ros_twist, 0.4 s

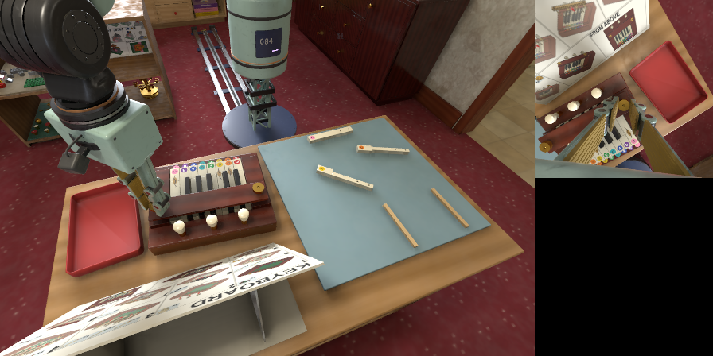R 888 -537 872, 0 0 -100, -68 -73 0, 26. Camera 1247 -414 1332, -58 23 -78, 33 94 2

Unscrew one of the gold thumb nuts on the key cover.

twist: {linear: {x: 0.000, y: 0.000, z: 0.000}, angular: {x: 0.00, y: 0.00, z: -0.29}}
gripper: {position: 0.041}
